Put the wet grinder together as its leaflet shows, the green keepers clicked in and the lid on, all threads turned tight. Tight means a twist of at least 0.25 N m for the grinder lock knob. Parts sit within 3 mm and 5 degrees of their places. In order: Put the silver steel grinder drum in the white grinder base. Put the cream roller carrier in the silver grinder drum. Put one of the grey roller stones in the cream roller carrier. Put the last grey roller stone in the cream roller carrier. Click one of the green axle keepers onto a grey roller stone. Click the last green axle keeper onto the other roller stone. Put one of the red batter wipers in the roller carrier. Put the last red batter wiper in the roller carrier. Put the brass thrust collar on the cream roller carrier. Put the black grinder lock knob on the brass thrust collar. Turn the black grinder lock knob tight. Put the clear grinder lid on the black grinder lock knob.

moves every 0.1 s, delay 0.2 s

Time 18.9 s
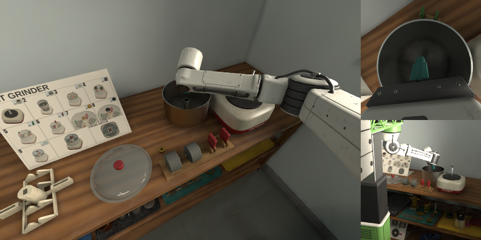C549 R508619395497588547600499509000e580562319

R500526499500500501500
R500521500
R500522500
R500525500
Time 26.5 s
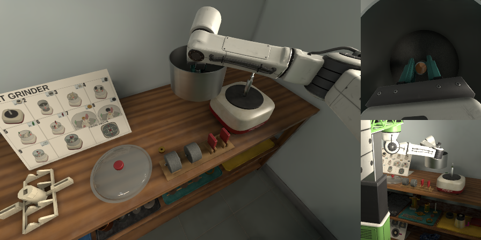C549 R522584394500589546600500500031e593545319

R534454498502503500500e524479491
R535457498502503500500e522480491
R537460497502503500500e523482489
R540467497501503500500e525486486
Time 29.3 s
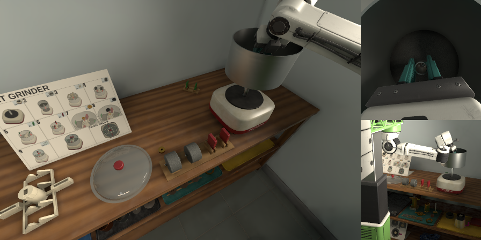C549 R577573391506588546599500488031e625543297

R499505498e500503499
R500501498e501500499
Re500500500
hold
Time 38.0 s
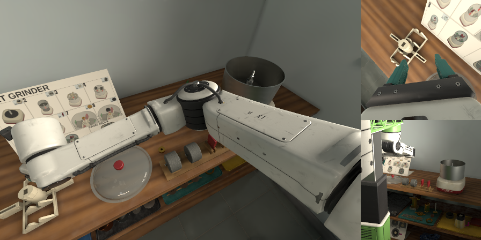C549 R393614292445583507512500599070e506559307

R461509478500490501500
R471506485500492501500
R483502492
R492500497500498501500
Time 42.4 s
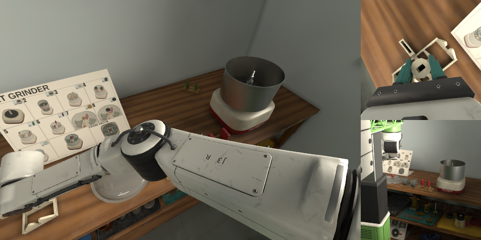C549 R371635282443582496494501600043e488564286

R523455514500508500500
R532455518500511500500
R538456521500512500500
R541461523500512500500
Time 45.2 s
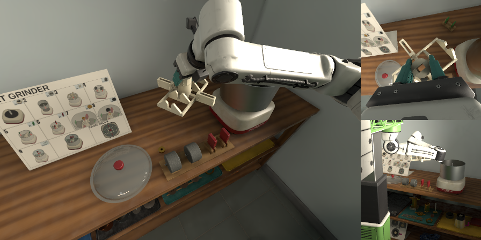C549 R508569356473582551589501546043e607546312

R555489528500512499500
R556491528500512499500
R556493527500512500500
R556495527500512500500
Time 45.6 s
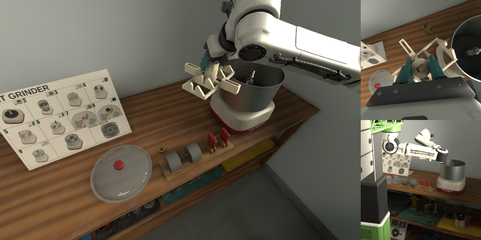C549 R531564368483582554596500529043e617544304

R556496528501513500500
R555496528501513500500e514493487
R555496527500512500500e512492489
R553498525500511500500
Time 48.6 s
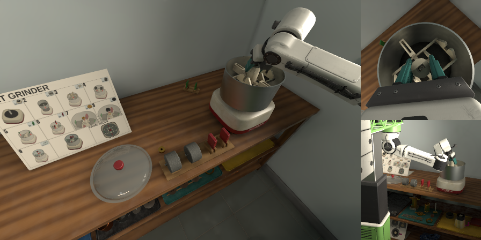C549 R577584391503582557600500495043e626556291

R500513500
R500509499
R500506499
hold
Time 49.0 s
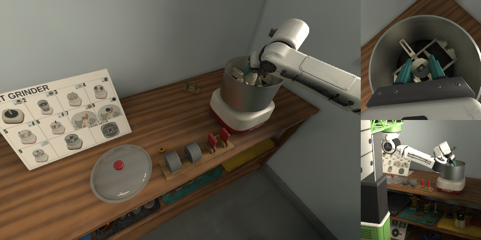C549 R577590391503582557600500495043e625559290

hold
hold
R500501500
R500502500
R500505500
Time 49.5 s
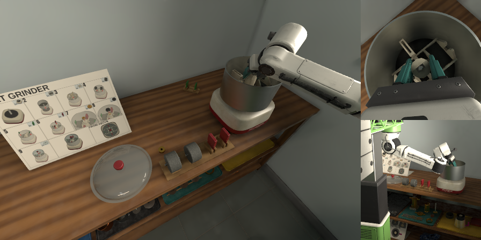C549 R577591391503582557600500495043e625560290

R500506499
R500506499
R500504499
hold
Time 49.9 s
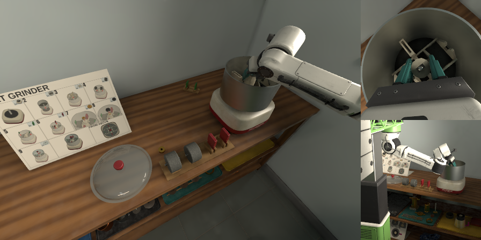C549 R577594391503582557600500495043e625561289

hold
R500501500500500500516
hold
hold
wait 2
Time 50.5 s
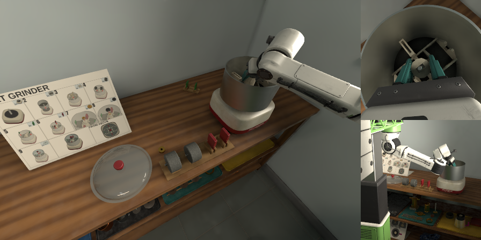C549 R577594391503582558600500495043e625561289

hold
hold
hold
R500493500
R500485500
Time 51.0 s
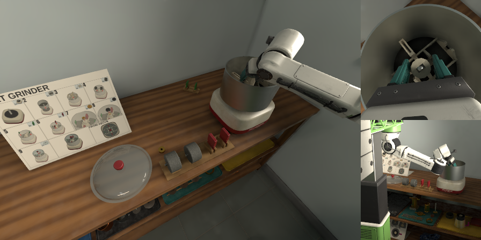C549 R577595391503582557600500495059e625562289

R500472500
R499462499
R495460494499499500500
R489465488497498501500
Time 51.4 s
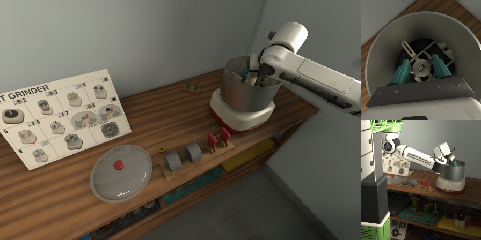C549 R577586391503582558600500495059e626556291

R479477478495496501500e502481505
R469488469493494500500e501484505
R463496462491492499500e498490506
R460500458490491499500e495495508
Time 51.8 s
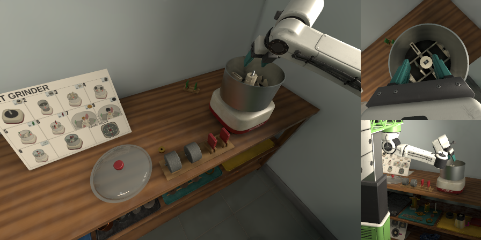C549 R571574384500584554600501499059e627548293

R459501456490491500500e492496510
R458503456490492500507e490497512
R460510458490492499500e488499513
R463518460490491498500e488503512
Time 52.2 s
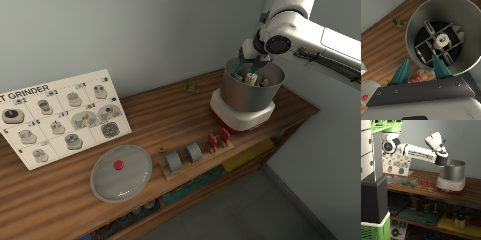C549 R554574367495591542599501511059e624546297

R466527462490491498500
R468534465490491498500
R469539467490491498500
R469539467490491497500
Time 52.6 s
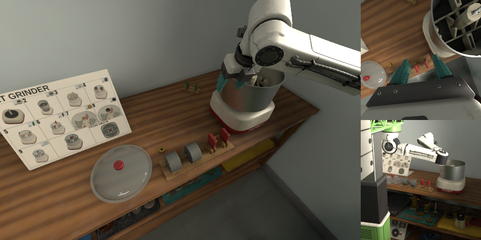C549 R539583350493596528597500524066e619550302

R470539467490492497500
R471539467491492497500
R472539467491491497500
R472537468492491497500
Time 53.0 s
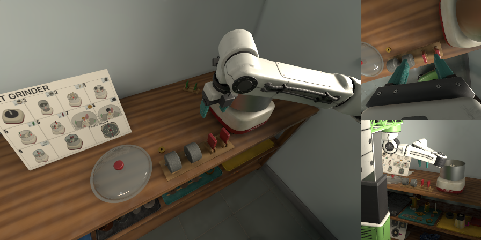C549 R526600336495599513594500535066e610558306

R477531474493493497500
R483523480495495497500
R490513488497497498500
R495506495
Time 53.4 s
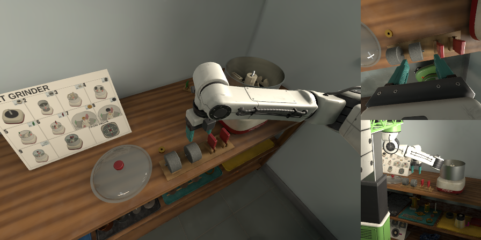C549 R516614324499600502589500546066e600564309

hold
hold
hold
hold
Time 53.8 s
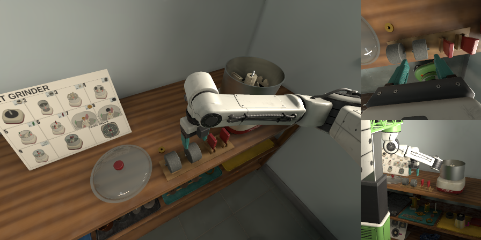C549 R514617322500600500588500547066e599565309

hold
R500504500
R499510500499501500500
R499519500
R499525501
R500527500500501500500
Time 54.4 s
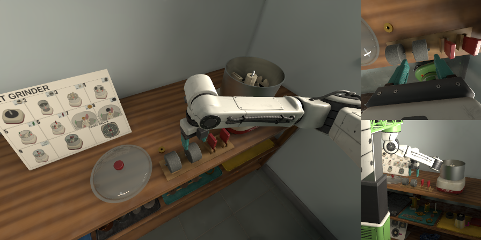C549 R514621322500600499588500547066e598567309

R500523500
R500516500
R500510500
hold
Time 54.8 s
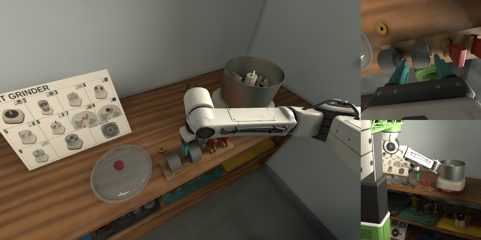C549 R514631323500600499589500546066e598571306

R500501500
hold
R500500500500500500460
R500500500500500500460
R500500500500500500460
hold
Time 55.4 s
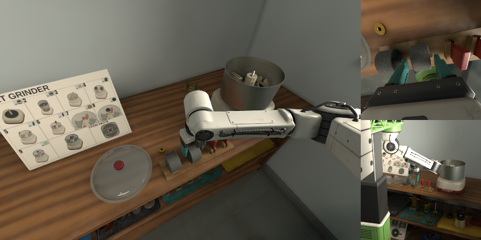C549 R514632323500600499589500546066e598572306

R500499500500500500460
R501499500500500500460
R500500499500500500460
R500500499500500500490
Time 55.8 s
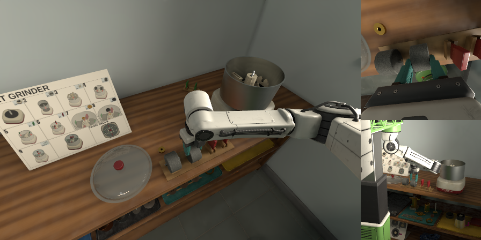C549 R514632323500600499589500546045e598572306

R500500499500500500490
R500500499500500500490
hold
hold
hold
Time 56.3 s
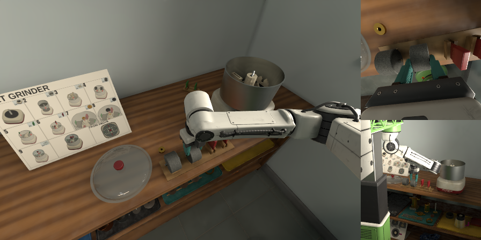C549 R514632323500600500589500546045e598572306

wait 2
R500494500
R500487500
R500473501
R500463501
R500455501
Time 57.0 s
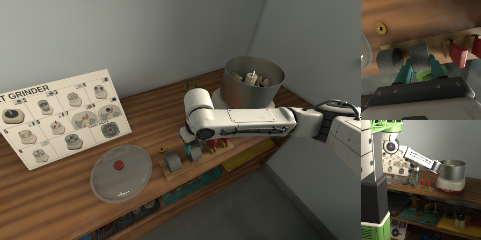C549 R514627322500600499589500546045e598570307

R500453501e502468515
R500452500e503458517
R500453501e502462514
R500453501e501462512
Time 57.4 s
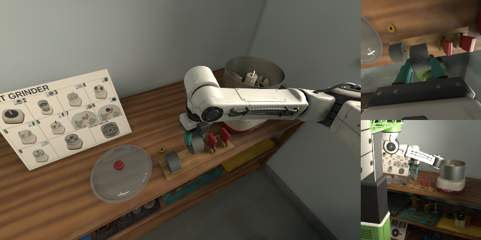C549 R514608322500600499589500546045e599557313

R500454501e503455511
R500453500e502455509
R500453500e501463506
R500454501e501462504
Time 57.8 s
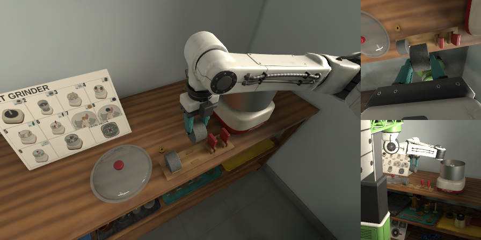C549 R514590323500600499589500546045e599541317

R500454501
R500455501
R500460500e499459499
R500469501e502464497
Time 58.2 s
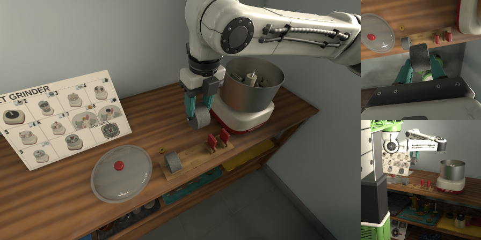C549 R514572323500600499589500546045e599527319

R500479501
R500490500
R500495500
hold
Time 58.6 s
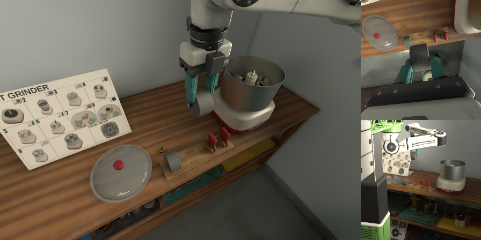C549 R514562323500600500589500546045e599516318

hold
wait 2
B499496500
B497488500
B496480500
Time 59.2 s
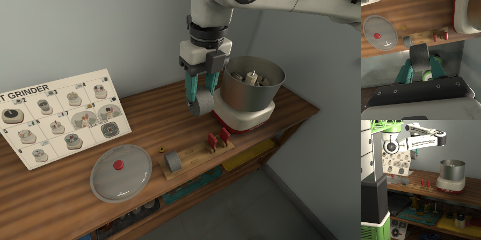C549 R514562323500600500589500546045e599516318

B495473500
B493467500
B492461500
B491456499
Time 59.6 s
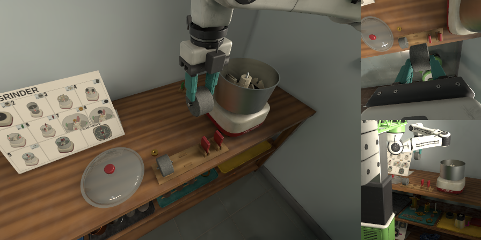C549 R514562323500600500589500546045e599516318

B491452499
B491450500
B490450500
B490452500
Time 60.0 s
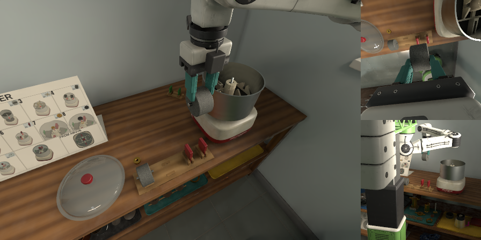C549 R514562323500600500589500546045e599517318

B491454500
B492458499
B493464499
B494470500
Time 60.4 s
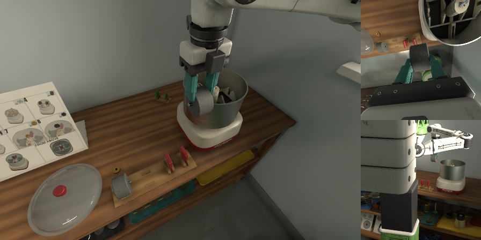C549 R514562323500600499589500546045e599517318

B495477500
B497485500
B499493500
hold
